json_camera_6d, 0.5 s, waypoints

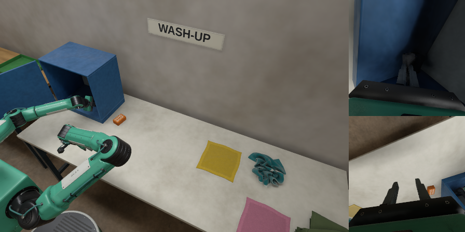R -501 178 1226, 12 44 89, -82 -47 34, 44. L -603 -88 1664, 36 4 93, 14 -99 -1, 5. Base. Camera 1236, 2 -70 -71
{"right": {"position": [-0.501, 0.178, 1.226], "rotation": [-0.565, 0.768, -0.300, -0.815, -0.466, 0.343], "gripper": 0.044}, "left": {"position": [-0.603, -0.088, 1.664], "rotation": [-0.922, -0.131, 0.364, 0.137, -0.991, -0.009], "gripper": 0.005}, "base": [0.000, 0.000, 0.000]}

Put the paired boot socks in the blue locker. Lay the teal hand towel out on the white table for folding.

{"right": {"position": [-0.501, 0.178, 1.226], "rotation": [-0.565, 0.769, -0.299, -0.815, -0.466, 0.343], "gripper": 0.044}, "left": {"position": [-0.615, -0.048, 1.659], "rotation": [-0.930, -0.132, 0.344, 0.163, -0.985, 0.063], "gripper": 0.002}, "base": [0.000, 0.000, 0.000]}
